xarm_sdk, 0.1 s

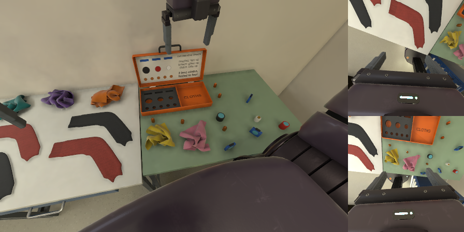R 449 -234 451, 7 -2 -100, -5 -100 1, 110. L 428 282 376, 0 -1 -100, 2 -100 1, 110. Base. Head -26 54. Camera 121 -30 640, 52 -25 -81, -43 -90 0
right.set_servo_cartesian([448.8, -233.5, 450.9, 179.3, -4.0, -3.0])
right.set_gripper_position(850)
left.set_servo_cartesian([428.0, 282.0, 376.1, 179.6, 0.3, 1.1])
left.set_gripper_position(850)
base.move(0.0, 0.0, 0.0)
head.move(-25.7, 54.4)

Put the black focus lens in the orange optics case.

right.set_servo_cartesian([449.2, -260.0, 410.3, 179.1, -9.8, -5.5])
right.set_gripper_position(750)
left.set_servo_cartesian([427.6, 280.8, 376.6, 179.7, 0.2, 1.1])
